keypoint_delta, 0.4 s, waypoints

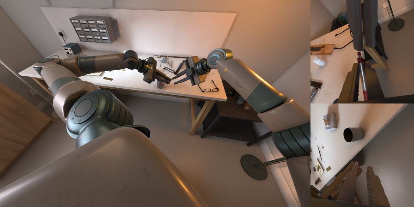R 122 385 510, -49 74 46, 33 65 -69, 20. L 80 408 538, 77 62 18, -10 39 -92, 14. Camera 594, 0 76 65, 100 0 0

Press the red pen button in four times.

R489510506501500500501500500 L500500500501495513498506488
